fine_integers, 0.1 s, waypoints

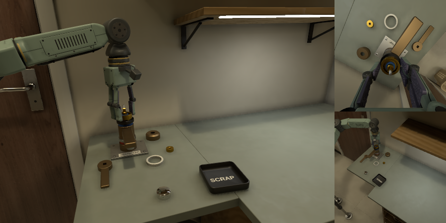R 722 -104 137, 0 0 -100, -74 67 0, 50. Camera 86 -233 339, 95 -1 -31, -3 -100 -4
72200,-10379,13728,-12702,28691,34,5004

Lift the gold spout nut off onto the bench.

72132,-10426,13761,-4371,31082,0,4956
